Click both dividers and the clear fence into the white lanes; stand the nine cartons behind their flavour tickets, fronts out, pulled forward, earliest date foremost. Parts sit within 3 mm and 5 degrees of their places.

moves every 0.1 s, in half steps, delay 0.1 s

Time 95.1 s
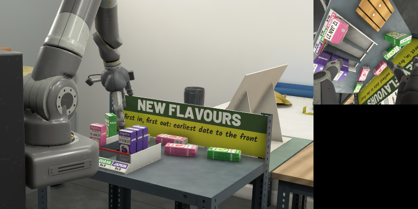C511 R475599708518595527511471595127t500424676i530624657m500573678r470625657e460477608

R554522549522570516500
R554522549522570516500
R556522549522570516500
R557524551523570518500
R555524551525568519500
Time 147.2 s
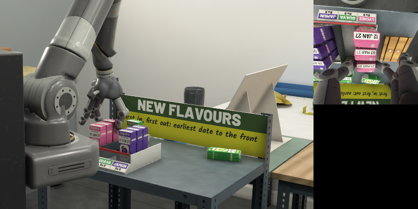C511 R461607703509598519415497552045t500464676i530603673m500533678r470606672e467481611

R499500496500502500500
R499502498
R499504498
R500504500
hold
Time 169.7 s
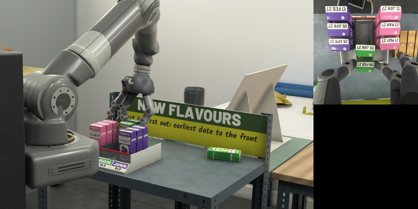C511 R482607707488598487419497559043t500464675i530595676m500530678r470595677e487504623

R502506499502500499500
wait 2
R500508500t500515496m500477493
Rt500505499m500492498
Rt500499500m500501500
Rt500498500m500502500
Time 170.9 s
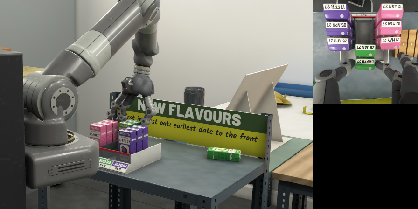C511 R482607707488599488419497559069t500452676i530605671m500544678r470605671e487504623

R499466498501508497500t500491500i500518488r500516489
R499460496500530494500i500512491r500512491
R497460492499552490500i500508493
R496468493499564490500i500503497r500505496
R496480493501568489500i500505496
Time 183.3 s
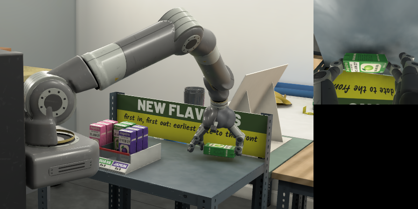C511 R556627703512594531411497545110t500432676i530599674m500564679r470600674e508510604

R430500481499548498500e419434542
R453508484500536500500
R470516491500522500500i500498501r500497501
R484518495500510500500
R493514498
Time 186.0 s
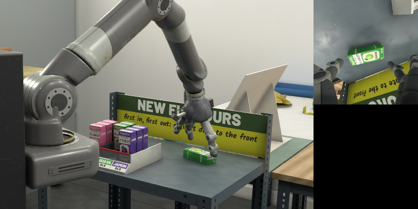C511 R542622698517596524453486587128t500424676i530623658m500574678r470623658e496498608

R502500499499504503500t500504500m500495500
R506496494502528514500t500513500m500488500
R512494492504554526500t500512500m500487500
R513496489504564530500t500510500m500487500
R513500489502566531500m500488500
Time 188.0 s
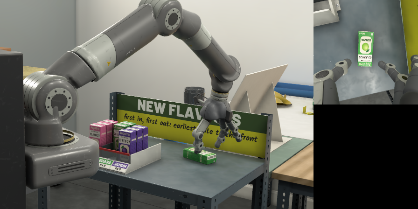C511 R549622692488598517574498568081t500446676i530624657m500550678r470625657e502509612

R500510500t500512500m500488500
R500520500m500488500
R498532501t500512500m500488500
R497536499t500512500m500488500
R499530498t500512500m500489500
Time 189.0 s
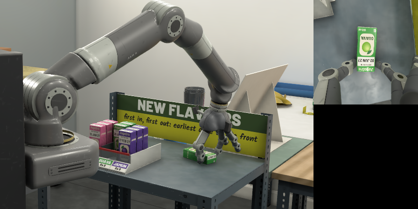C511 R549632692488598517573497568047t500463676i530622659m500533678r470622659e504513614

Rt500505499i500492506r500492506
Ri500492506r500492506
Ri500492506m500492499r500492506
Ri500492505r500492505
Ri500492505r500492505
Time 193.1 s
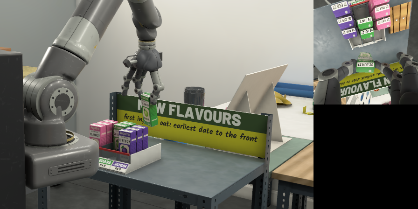C511 R489583708503599514427493568044t500464676i530595676m500532678r470595676e473482607

R468532504498470494500
R489536499
R502528499
R502518499500502500500
R500510500
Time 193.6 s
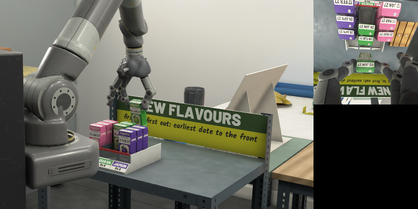C511 R484591709505599513415497553044t500464676i530595676m500532678r470595676e474484610

R499504498
hold
hold
R500498500
hold
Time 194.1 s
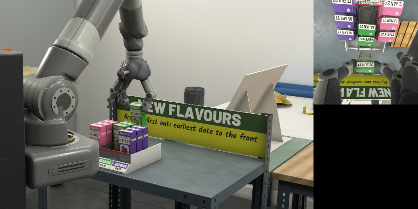C511 R484592709505599513415497553044t500464676i530595676m500532678r470595676e474484610

hold
R499500498496500501500
R499500498491500505500
R500504500484500509500
R501506502479502513500
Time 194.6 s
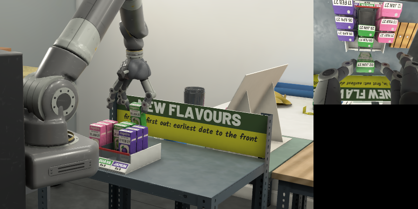C511 R484592709502600508416498554044t500464676i530595676m500532678r470595676e475487613

R501508502477502514500
R500510500475502514500
R498524494481504513500
R496538495488508508500
R496540493492508503500
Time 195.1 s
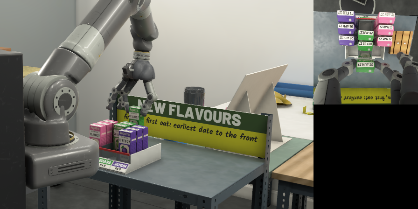C511 R483598708490599489417498556044t500464676i530595676m500532678r470595676e479498624

R496536495498506501500
R499530498
R502520499
R502514499
R500508500
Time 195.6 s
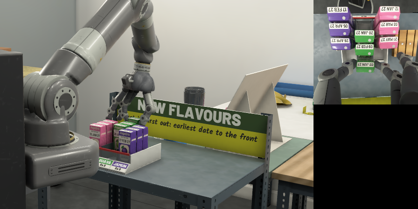C511 R483606707488598487420498559044t500464676i530595676m500532678r470595676e481501625

R500504500
R500502500
hold
hold
R500504500t500507498m500489497
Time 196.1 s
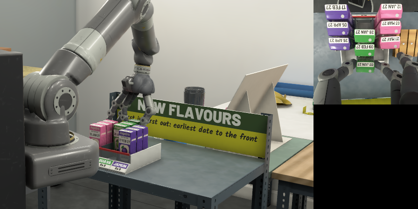C511 R483607707488598487420498559044t500464676i530595676m500531678r470595676e481501626

Rt500501500m500499500
Rt500498500m500501500
Rt500497500m500503500
Rt500496500m500503500
R500498500t500492500i500509496m500509500r500509496
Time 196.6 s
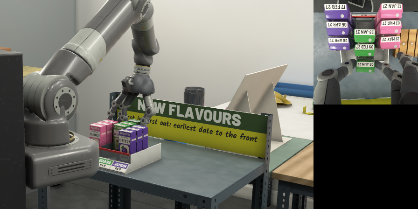C511 R483608707488598487420498559050t500461676i530595676m500534678r470595676e481501626

R500494500t500484500i500519490m500516500r500517491
R500488500t500478500i500520489m500523500r500523486
R500476500500502500500t500474500i500517488m500526500r500519487
R499466498499510498500t500479500i500512490m500525500r500512491
R496460493500530494500t500484500i500509492r500508493
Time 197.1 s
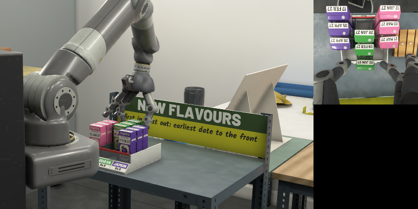C511 R483603707488599487422499562106t500435676i530617663m500564679r470619662e480499624

R492460488499552490500t500490499i500507495
R491470484498564488500r500504497
R491482484500568487500i500502499
R491490484503568489500
R492494484503568491500t500499500
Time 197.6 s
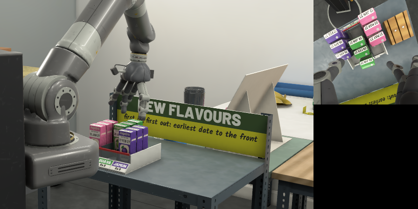C511 R481596704493599492464505593124t500426676i530625657m500573678r470624657e472489618

R492496484503568491500r500501499
R491498486503568491500r500502498e477476482
R489500487504568492500
R493500485504566494500
R494502487505556496500
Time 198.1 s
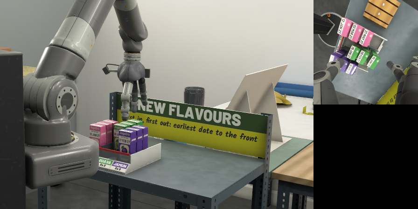C511 R478596700499600499529502596125t500425676i530624657m500573678r470623659e465482613

R495504491505542496500
R496506495501524497500r500503497
R497504499500508500500
hold
hold
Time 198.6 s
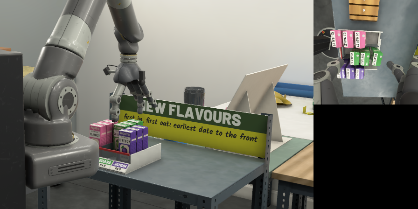C511 R477597699501600501554499584125t500425676i530624657m500573678r470623659e462480612

hold
R503510501
R504524505
R504538505
R501544504
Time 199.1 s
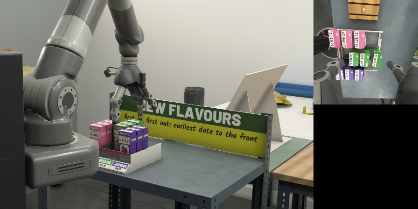C511 R478600699500600501553499585125t500425676i530624657m500573678r470622659e463482615

R501538502
R500528500
R499518498
R500510500
hold
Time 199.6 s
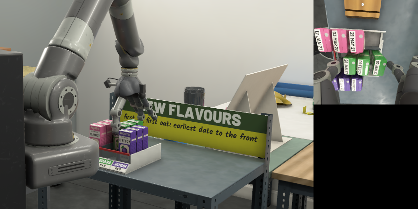C511 R478609700500600501553499585125t500425676i530624657m500573678r470622659e465485618

hold
hold
Rt500504500m500497499r500502498
R500502500t500512500m500489499
Rm500489500
Rt500510500m500488500
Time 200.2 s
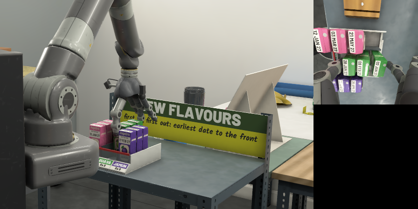C511 R478609700500600501553499585109t500432676i530624657m500565678r470621660e465485618

Rt500497501m500498501
Rt500500501i500497503m500493501r500499500
R502500499t500505502i500493506m500487501r500496503
Rt500509501i500490508m500485500r500493506
Rt500516500i500492507m500482499r500494505
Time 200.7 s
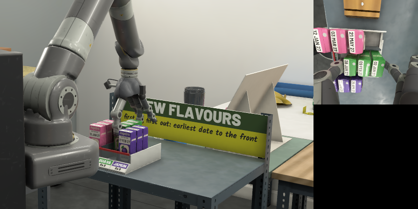C511 R478609700500600501553499585101t500433677i530617664m500557679r470614666e465485618

R500498500t500516499i500492506m500483498r500495503
R500494500i500492505m500482498r500496503
R499488498i500492505r500498502
R496488493t500512500i500493505m500480498
R491490484i500492505
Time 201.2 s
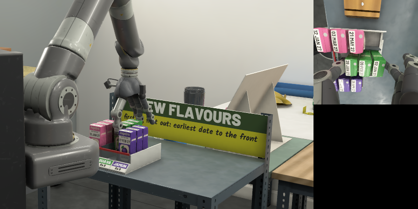C511 R478608699500600501553499585098t500437676i530607670m500558678r470608670e464484617

R482494472i500494503r500498501
R477496463i500499500r500496502
R477494461i500499500
R480494465i500497501r500496502
R485496473500500500500m500481499r500495502
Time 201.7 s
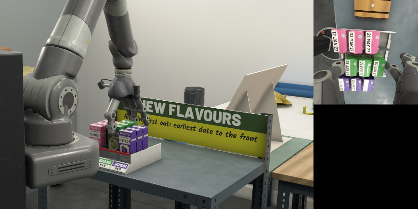C511 R472608690501600501553498585098t500436676i530600674m500558678r470603673e461479611

R490496482i500495502r500495502
R492496490i500495502r500495502
R496498493r500495502
R497504497m500480498r500496502
R500508500
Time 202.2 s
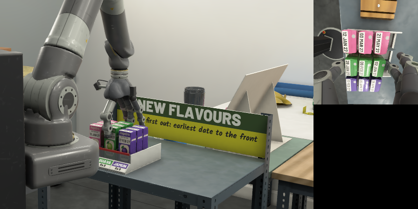C511 R470609688501600502553498585098t500437676i530595676m500558678r470596675e460478610

R500506500
Rm500481499
R501500497t500513500m500482499
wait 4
R501492497
R501486497
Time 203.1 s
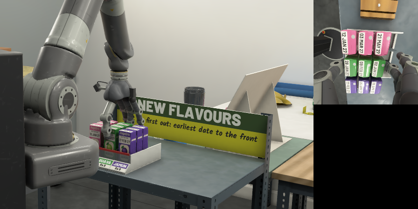C511 R470609688501600501553498585098t500436676i530595676m500557678r470595676e460478610

R499488498
R497492499
R497502499
R498508501
R500506500
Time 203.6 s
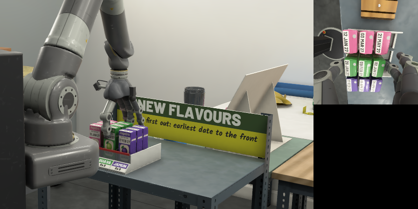C511 R470609687501600501553498585098t500436676i530595676m500557678r470595676e460478610

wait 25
Rt500512500m500484499
R502498499t500505500m500493500
Rt500499500m500501500
Rt500498500m500502500
R500498500t500497500m500503500
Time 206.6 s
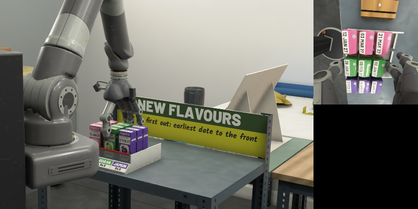C511 R470609687501600502553498585102t500434676i530595676m500559678r470595676e460478610

R500496500t500497501m500503500
R500494500t500492501i500511494m500511500r500511494
R500492500t500488500i500517491m500512500r500517491
R500478500t500491500i500517491m500509500r500520488
R500460500t500496499i500516490r500516489
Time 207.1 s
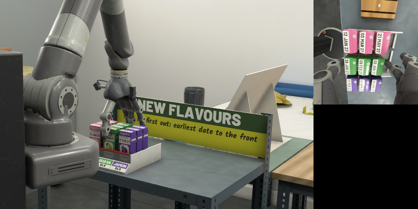C511 R470607687501600501553498585124t500423677i530609669m500570678r470610669e460477608

R499438498502502499500t500501500i500514489r500514490
R499420496504506499500t500504500i500511491r500510492
R494414489514520498500t500504500i500508494
R490420482527534498500
R489434478532540500500
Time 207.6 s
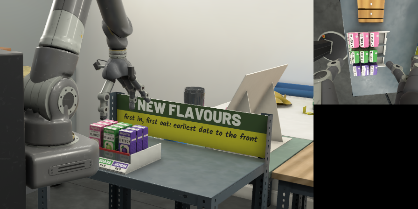C511 R469584685504599516568485572122t500426676i530624657m500571678r470624658e451468592

R489448478530538501500r500501499
R493464485524530503500
R495476491518522503500
R497486492511514503500
R499492496506506500500
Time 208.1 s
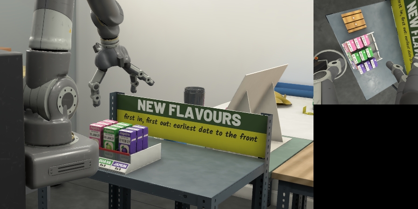C511 R467576682508594532583475551121t500427676i530624657m500571678r470625657e441463576

R500496500504502499500
hold
hold
hold
R503508501494496500500
R504518505489488499500
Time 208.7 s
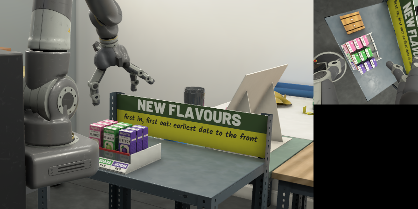C511 R467576682509594533582475551121t500427676i530624657m500571678r470625657e441463576

R506532511483480499500
R509544514476472497500
R509554516472466499500
R508558518471464501500
R507550515475470502500
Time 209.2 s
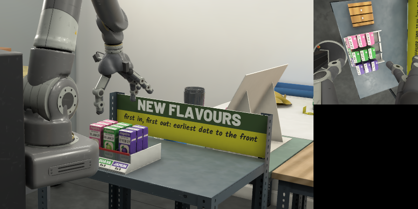C511 R469589685503599511564490576121t500427676i530624657m500571678r470625657e452469595

R506538511484478501500
R502524506490486501500
R501516502494492500500
R500510500498496501500
R502506499
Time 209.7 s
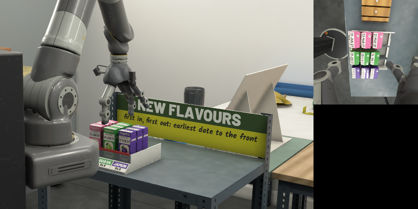C511 R470596687501600501554498584121t500427676i530624657m500571678r470625657e457474603

R502502499500500500500
hold
hold
R500510500
R502522499
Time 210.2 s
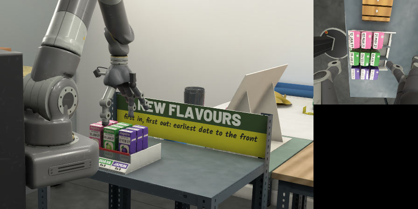C511 R470597687501600501553499585121t500427676i530624657m500571678r470625657e457474604

R503536501
R501544502
R500540500
R500528500
R500516500
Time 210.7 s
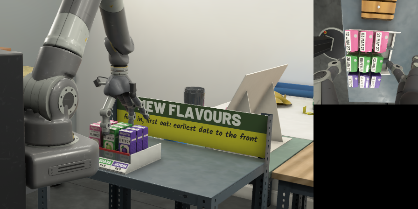C511 R470608687501600501553499585121t500427676i530624657m500571678r470625657e460478609

R499508498
R499504498
hold
hold
R502502499t500503500m500496500
Rt500511500m500489500
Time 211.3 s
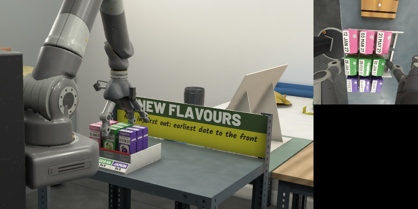C511 R470609687501600501553499584121t500427676i530624657m500571678r470625657e460478609

Rm500489500
R500500500t500510500m500490500
Rt500494500m500495500
Rt500495500m500498500
Rt500501500i500497503m500493500r500497503
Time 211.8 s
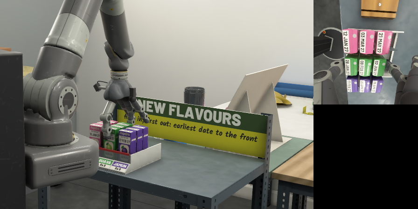C511 R470609687501600501553498584106t500431676i530624657m500560678r470625657e460478610

Rt500508501i500493506m500486500r500493506
R499494498t500512501i500493506m500482500r500493506
R499488498i500492506r500492506
R501490502t500514500i500492506m500479498r500492506
Ri500492506r500492506
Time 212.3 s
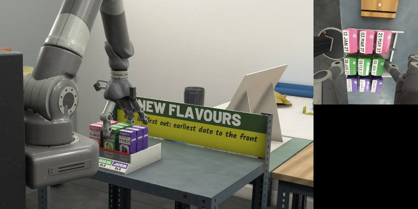C511 R470608687501600501553499584099t500433677i530616664m500556679r470617664e460478609

R501502502t500515500i500492505r500492505
R501510502t500514500i500492505r500492505
Rt500513500i500492505r500492505
R500508500t500512500i500492505m500483498r500492505
Rt500507500i500519486m500502500r500517487
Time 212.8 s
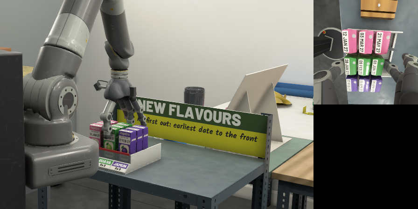C511 R470609687501600501554499584098t500434676i530605672m500555678r470605671e460478610

Rt500508500r500516489
R500506500t500509500m500502500r500516489
R503496501t500510500r500509493
R503486501t500510500r500506495
R501488502t500510500m500496500
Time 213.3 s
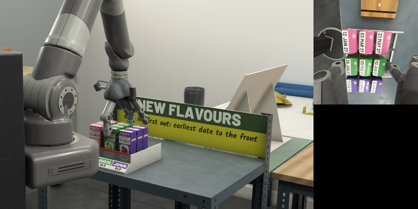C511 R470608687501600501553499584101t500438676i530624658m500562678r470622660e460478609

R501494502m500494501r500502498
R503504501t500508500m500492501
R503510501t500508500m500490501
R500510500m500489500
Rt500508500m500488500
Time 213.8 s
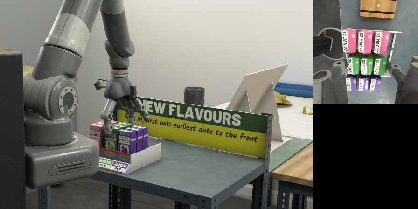C511 R471608688501600501553498584100t500440676i530624657m500563678r470624657e460478610

Rm500487500
Rm500486500
Rm500485500
Rm500485500
Rm500484500
Rt500509500m500483500
hold
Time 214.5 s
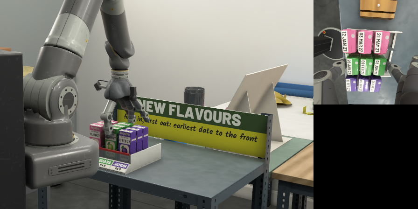C511 R471608688501600501553499585099t500439676i530624657m500561678r470625657e460478610

Rt500510501m500482501
Rm500481501
Rm500481500
Rt500512500m500481500
R500500500m500480500
R499492498t500513500
R499490496m500480499
R496492493t500514500m500479499
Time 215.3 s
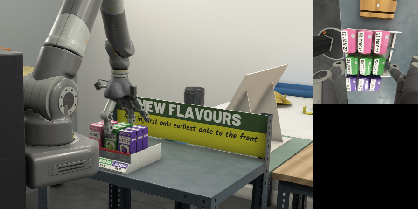C511 R470608687501600501553499585098t500438676i530624657m500559679r470625657e460478609

R496498493t500515500
R499506496
R500508500t500516499m500478498
Rm500478498
hold
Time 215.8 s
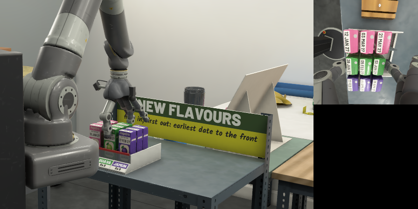C511 R470608687501600501553498584097t500439676i530624657m500559678r470625657e460478609

Rt500517499m500477498
hold
R500498500t500518500
R500492500m500476498
R502490499t500519500
R503490501t500519499
R503498501m500475498
R500508500t500519499
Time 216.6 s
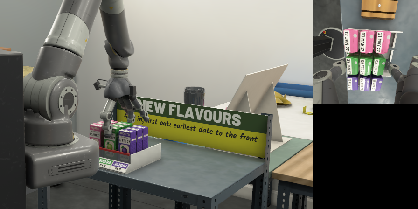C511 R470607687501600501553498585097t500439676i530624657m500559678r470625657e460478609

R500508500m500474498
Rt500520499
Rm500473498
hold
Rt500520499m500472497
R499498498
R499492498t500521499m500471497
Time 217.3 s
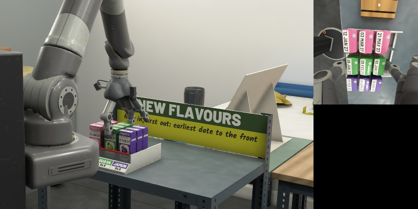C511 R470608687501600501553499584097t500440676i530624657m500560678r470625657e460478609

R499490498
R499490498m500470497
R499498498
R500508500m500469497
R500508500t500522499
